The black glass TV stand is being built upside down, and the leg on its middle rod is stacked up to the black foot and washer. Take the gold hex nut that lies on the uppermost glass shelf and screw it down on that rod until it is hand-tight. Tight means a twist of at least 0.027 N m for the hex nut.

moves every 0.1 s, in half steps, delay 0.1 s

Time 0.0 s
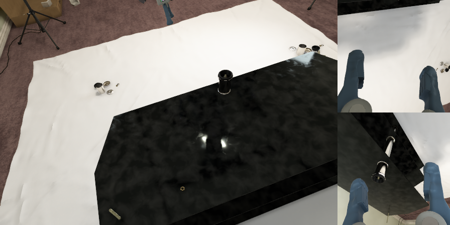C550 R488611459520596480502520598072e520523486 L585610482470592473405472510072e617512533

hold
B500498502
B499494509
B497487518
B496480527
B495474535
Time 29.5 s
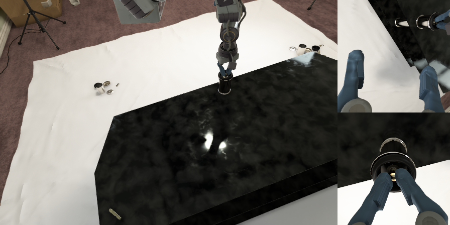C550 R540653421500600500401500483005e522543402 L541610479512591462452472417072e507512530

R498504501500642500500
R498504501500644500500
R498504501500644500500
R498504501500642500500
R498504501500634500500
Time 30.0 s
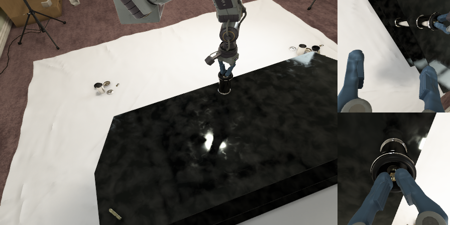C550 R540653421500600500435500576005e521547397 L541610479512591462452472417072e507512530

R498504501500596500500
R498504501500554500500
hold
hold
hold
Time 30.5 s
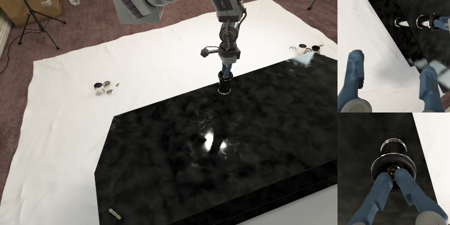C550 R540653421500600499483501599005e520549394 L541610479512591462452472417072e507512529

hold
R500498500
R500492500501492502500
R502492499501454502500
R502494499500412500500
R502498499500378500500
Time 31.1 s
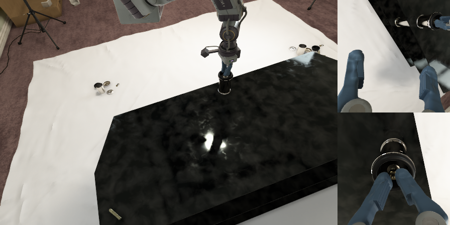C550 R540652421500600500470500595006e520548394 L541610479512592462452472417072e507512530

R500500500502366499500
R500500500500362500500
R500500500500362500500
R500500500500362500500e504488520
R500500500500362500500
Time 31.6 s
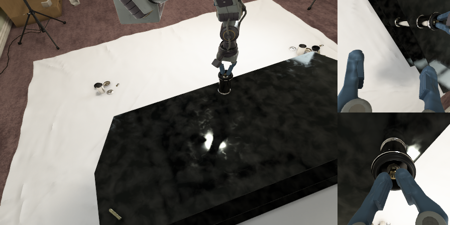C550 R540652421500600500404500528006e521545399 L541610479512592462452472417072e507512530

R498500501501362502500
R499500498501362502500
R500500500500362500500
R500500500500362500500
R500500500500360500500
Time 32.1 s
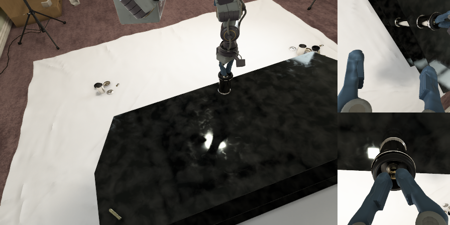C550 R540652421500600500426500433006e522542404 L541610479512592462452472417072e507512530

R500500500501360502500
R500500500500362500500
R500500500500362500500
R500500500500362500500
R500500500500362500500
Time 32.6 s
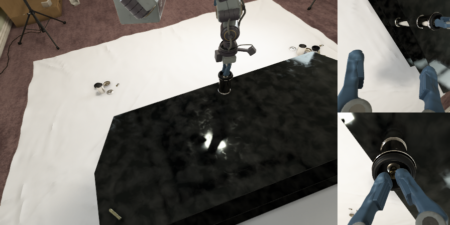C550 R540652421500600500518500402006e522539411 L541610479512592462452472417072e507512530

R500500500500362500500
R500500500500362500500
R500500500501362502500
R500500500501362502500
R500500500500362500500
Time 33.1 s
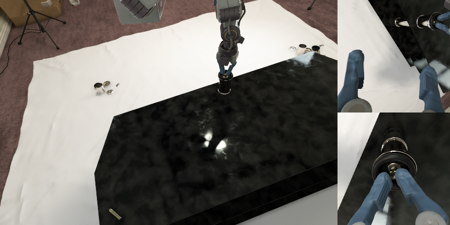C550 R540652421500600500593500464006e523538419 L541610479512592462452472417072e507512530

R500500500502362499500
R500502500502362499500e504502526
R499502498500362500500
R499504498500362500500
R500504500500368500500
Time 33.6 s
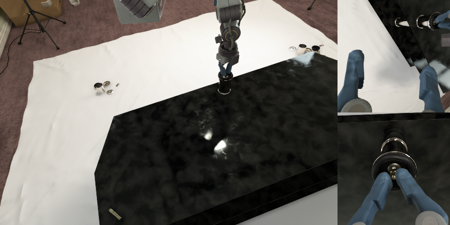C550 R540652421500600500580500560006e524538426 L541610479512591462452472417072e507512529

R498506501500406500500
R498508501500458500500
R498506501500530500500
R498504501500588500500
R498504501500624500500
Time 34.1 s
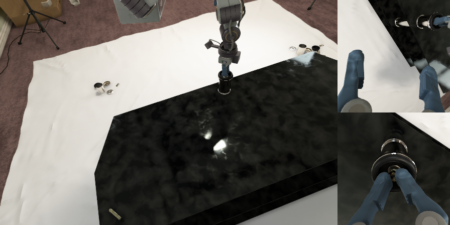C550 R540653421500600500551500586005e524540430 L541610479512592462452472417072e507512529

R497504499500640500500
R497504499500644500500
R497504499500644500500e499502455
R497504499500644500500
R497504499499644503500
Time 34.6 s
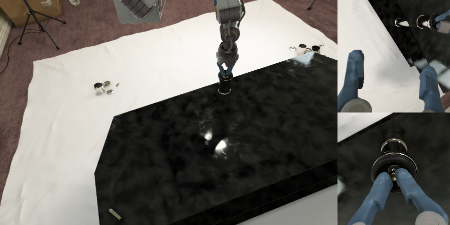C550 R540653421501600500600499504005e524539423 L541610480512591462452472417072e507512529

R497504499499646503500
R497504499501646502500
R497504499500646500500
R497504499500644500500
R497504499500644500500
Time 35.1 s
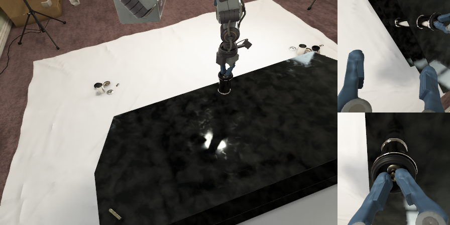C550 R540653421500600500553500416005e524540415 L541610479512591462452472417072e507512529

R496504500500644500500
R496504500501644502500
R496504500501644502500
R496504500501646502500
R496504501500646500500
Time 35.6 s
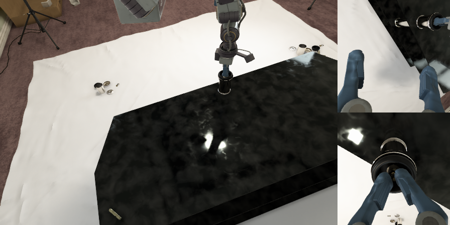C550 R540653421500600500454500411005e523541408 L541610479512591462452472417072e507512529

R498504501500646500500
R498504501500644500500e494522464
R498504501500644500500
R498504501500644500500
R498504501500644500500
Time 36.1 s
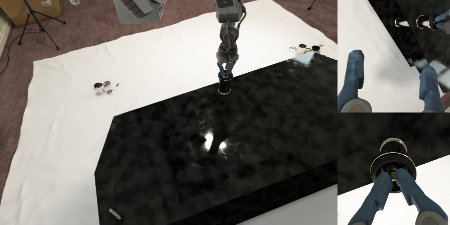C550 R540653421500600500400500495004e522545401 L541610479512591462452472417072e507512529

R498504501500644500500
R498504501500646500500
R498504501500646500500
R497504499500646500500
R497504499500636500500
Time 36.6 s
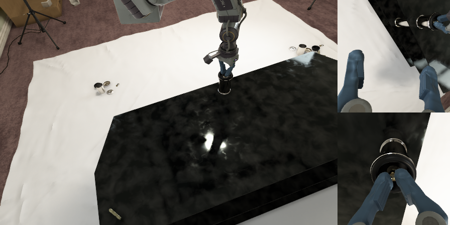C550 R540654421500600500445500584004e521548395 L541610479512591462452472417072e507512530

R497504499500598500500
R498504501500554500500
hold
hold
hold
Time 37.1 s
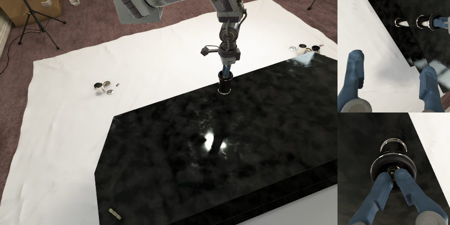C550 R540654421500600500495500600004e520551392 L541610479512591462452472417072e507512530

hold
R499498498501502502503
R500492500501494502500
R500492500500456500500
R500494500500410500500
R500498500500376500500
R502498499500364500500
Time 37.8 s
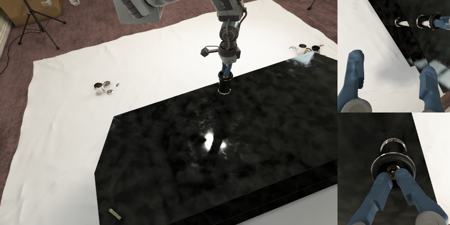C550 R540653421500600500474500597006e520549393 L541610479512592462452472417072e507512530

R500500500502360499500
R500500500500360500500
R500500500500358500500
R500500500500358500500
R500500500501358502500
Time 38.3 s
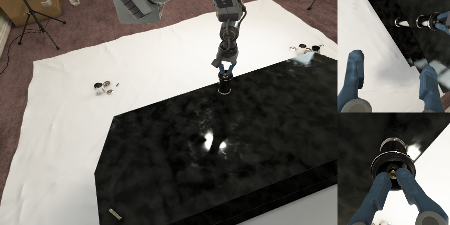C550 R540652421500600500404500529008e521545398 L541610479512592462452472417072e507512529

R500500500501360502500
R500500500500360500500
R500500500502360499500e504490522
R500500500500358500500
R499500498500358500500
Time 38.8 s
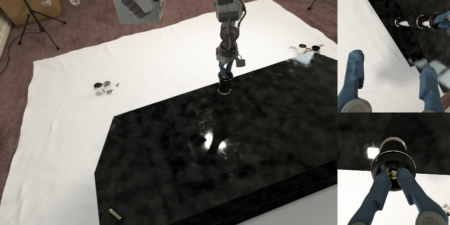C550 R540653421500600500427500432008e522542404 L541610479512592462452472417072e507512529

R500500500500358500500
R500500500500360500500
R500500500500360500500
R500500500500360500500
R500500500500358500500
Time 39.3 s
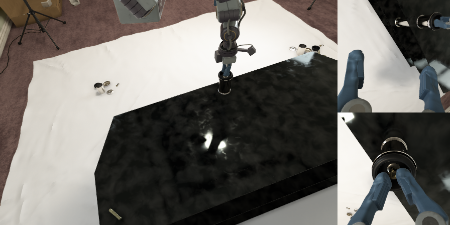C550 R540653421500600500521500402008e523540411 L541610479512592462452472417072e507512529

R500500500500358500500
R500500500500358500500
R500500500500360500500e501498530
R500500500500360500500
R500502500500360500500
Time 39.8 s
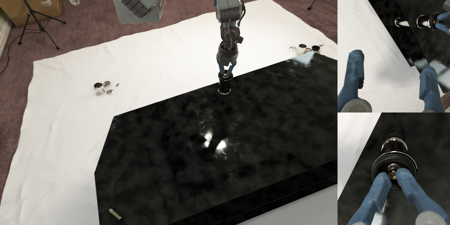C550 R540653421500600500595500469008e524538419 L541610479512592462452472417072e507512529

R500502500500358500500
R500502500500358500500
R500502500500358500500
R500502500500366500500
R498506501500406500500
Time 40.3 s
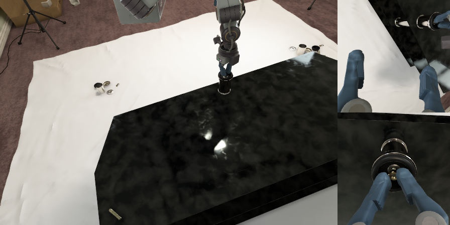C550 R540653421500600500575500566008e524539426 L541610479512592462452472417072e507512530

R497508499500458500500
R497508499500530500500
R499506498500586500500
R497504499500624500500
R497504499500640500500e500500457
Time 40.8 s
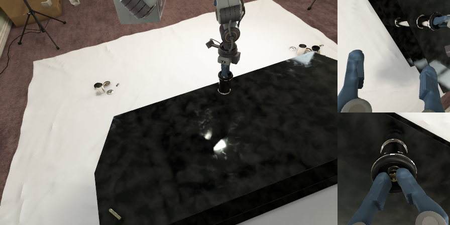C550 R540654421500600500559500580008e524540428 L541610480512592462452472417072e507512530

R497504499500644500500
R497504499500646500500
R497504499500644500500
R497504499501644502500
R497504499501644502500
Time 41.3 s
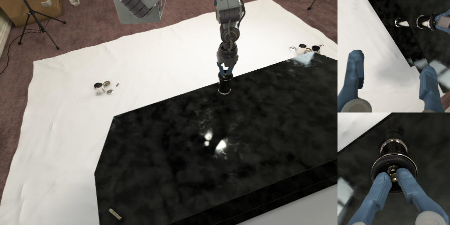C550 R540654421501600500600499491008e524539420 L541610480512591462452472417072e507512529

R497504499501646502500
R496504500498646501500
R496504500498646501500
R496504500500644500500
R497504499500644500500e496516457
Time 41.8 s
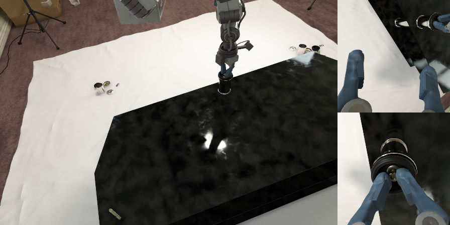C550 R540654421500600499542499409008e523540413 L541610479512591462452472417072e507512529

R498504501500644500500
R498504501500644500500
R498504501500644500500
R498504501500646500500
R498504501500646500500
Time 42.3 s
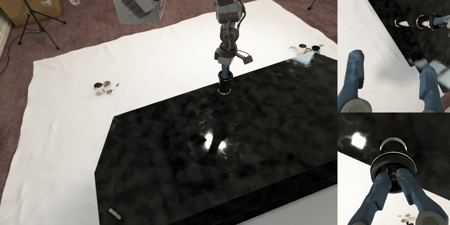C550 R540654421500600500444500417008e522543405 L541610479512591462452472417072e507512530

R500504500500646500500
R499504498500644500500
R499504498500644500500
R497504499500644500500
R497504499500646500500
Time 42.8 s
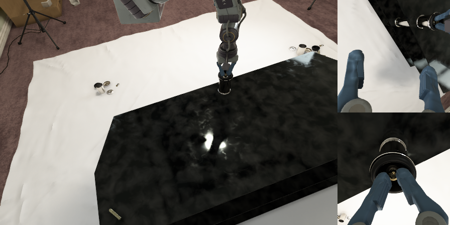C550 R540654421500600500400500507008e521546399 L541610480512592462452472417072e507512530

R497504499500646500500
R497504499501644502500
R497504499501644502500
R497504499501636502500
R497504499500600500500
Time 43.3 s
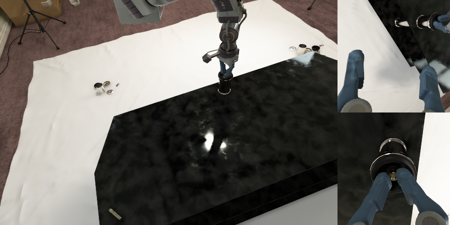C550 R540654421500600500456500590008e520550393 L541610479512591462452472417072e507512530

hold
hold
hold
hold
R497498499
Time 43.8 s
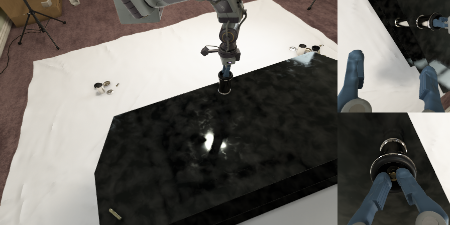C550 R540654421501600500497500600008e520551392 L541610479512591462452472417072e507512530

R500492500499494503500
R500492500501456502500
R502494499500412500500
R502498499500378500500
R500500500500364500500e505486517
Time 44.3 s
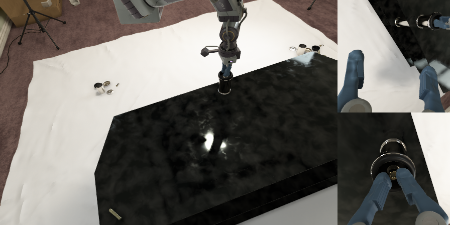C550 R540653421500600500476500597008e519550392 L541610479512592462452472417072e507512530

R500500500500358500500
R500500500500358500500
R500500500500358500500
R500500500500358500500
R500500500500360500500
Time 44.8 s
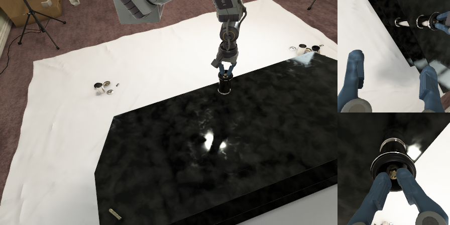C550 R540653421500600500405500531008e521546397 L541610479512592462452472417072e507512530

R499500498500360500500
R500500500501360502500
R500500500501358502500
R500500500500358500500
R500500500500358500500
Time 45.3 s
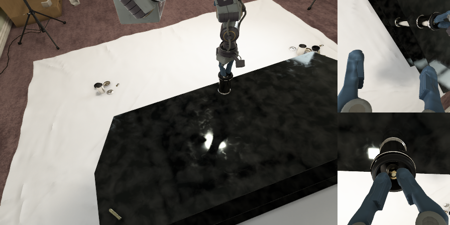C550 R540653421500600500425500434008e522543403 L541610479512592462452472417072e507512529

R500500500500358500500
R500500500501358502500
R500500500501360502500
R500500500500360500500e503492525
R500500500502360499500
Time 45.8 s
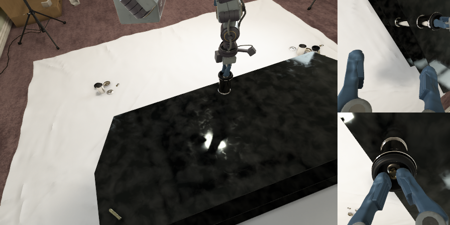C550 R540653421500600500520500402008e523540410 L541610479512592462452472417072e507512529

R500500500502358499500
R499500498500358500500
R500500500500358500500
R500500500500358500500
R500502500500358500500
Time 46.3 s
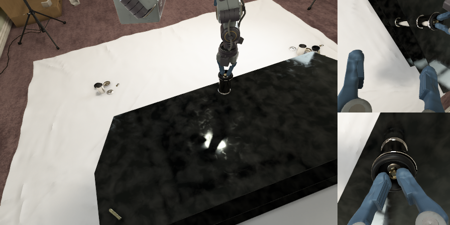C550 R540653421500600500595500467008e523539417 L541610479512592462452472417072e507512529

R500502500500360500500
R500502500500360500500
R500502500502360499500
R500502500502366499500
R497506499500404500500
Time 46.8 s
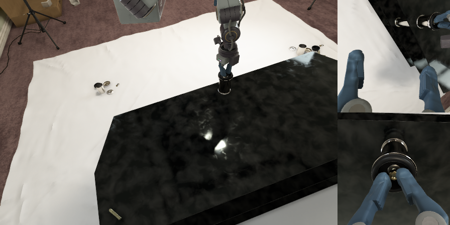C550 R540653421500600500576500565008e524539425 L541610479512592462452472417072e507512529

R497508499500456500500
R498506501500528500500
R498504501500588500500
R498504501500626500500e500500461
R498504501500640500500
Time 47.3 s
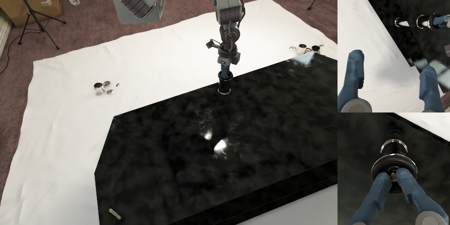C550 R540654421500600500560500580008e525540427 L541610479512591462452472417072e507512529

R497504499500644500500
R499504498499644503500
R497504499499644503500
R497504499501644502500
R497504499500646500500
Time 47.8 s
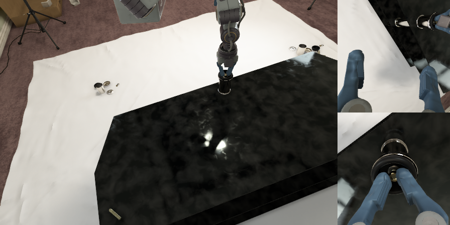C550 R540654421500600500600500490008e524540419 L541610480512592462452472417072e507512529

R497504499500646500500
R497504499501646502500
R497504499501644502500e496514457
R497504499501644502500
R497504499500644500500
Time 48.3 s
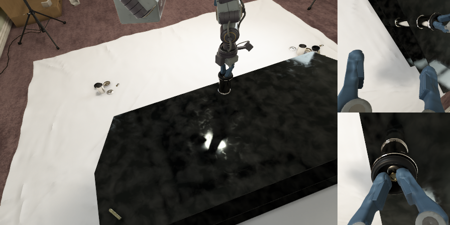C550 R540654421500600500541500409008e523541411 L541610480512591462452472417072e507512529

R497504499500644500500
R497504499500646500500
R497504499501646502500
R497504499501646502500
R496504500500644500500
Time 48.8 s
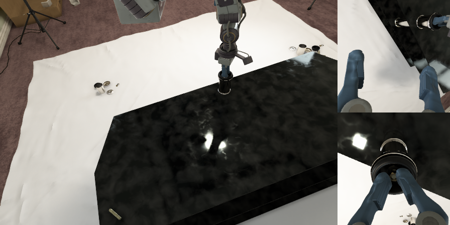C550 R540654421500600500442500419008e522544404 L541610479512591462452472417072e507512530

R496504501500644500500
R498504501500644500500
R498504501500644500500
R498504501500644500500
R498504501500646500500
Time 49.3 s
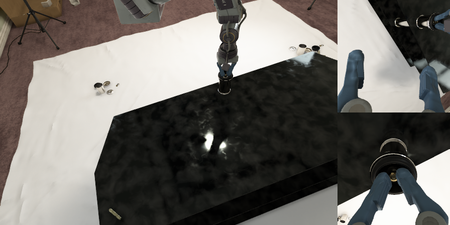C550 R540654420500600500400500509008e521547398 L541610479512591462452472417072e507512530

R498504501500646500500
R498504501500646500500
R498504501500644500500e493526473
R498504501500636500500
R498504501500598500500
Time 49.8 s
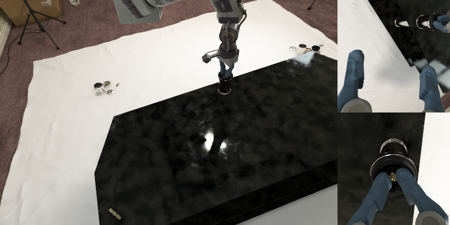C550 R540654421500600500458500591008e520551393 L541610479512591462452472417072e507512530

R498504501500554500500
hold
hold
hold
R500498500501502502497
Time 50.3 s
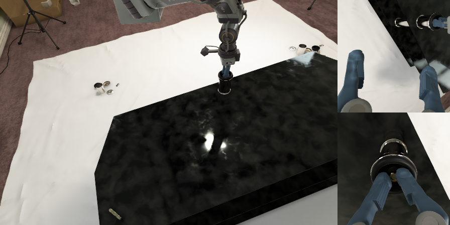C550 R540654421500600500499500600008e519553391 L541610479512591462452472417072e507512530

R502492499501494502500
R502492499500456500500
R502494499500410500506
R500498500500376500500
R500498500500364500500
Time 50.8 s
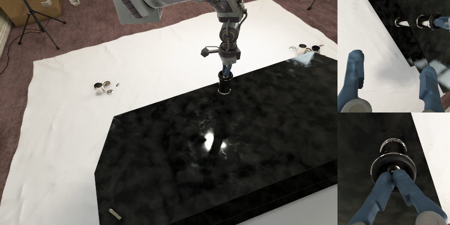C550 R540653421500600500478500597000e519551391 L541610479512592462452472417072e507512530

R500500500500360500500
R500500500500358500500
R500500500500358500500
R500500500500358500500
R500500500500360500500
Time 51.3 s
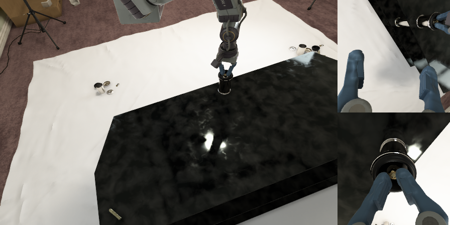C550 R540653421500600500405500532007e521547397 L541610479512592462452472417072e507512530

R500500500500360500500
R500500500501358502500e504488520
R500500500501358502500
R500500500500358500500
R500500500500358500500
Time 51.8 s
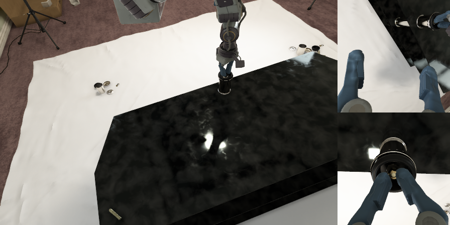C550 R540653421500600500425500434007e522544402 L541610479512592462452472417072e507512530

R500500500500358500500
R500500500501358502500
R500500500500360500500
R499500498500360500500
R499500498500360500500
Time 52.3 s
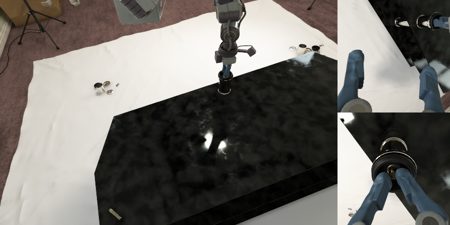C550 R540653421500600500519500402007e523541409 L541610479512592462452472417072e507512530

R500500500501358502500
R500500500501358502500
R500500500502358499500
R500500500502358499500
R500500500500358500500
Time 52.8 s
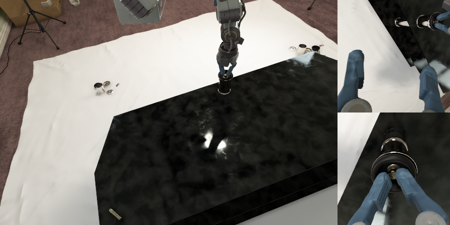C550 R540653421500600500594500467007e524539416 L541610479512592462452472417072e507512530

R500502500500358500500e504500533
R500502500500358500500
R500504500500360500500
R500504500500366500500
R498506501500406500500
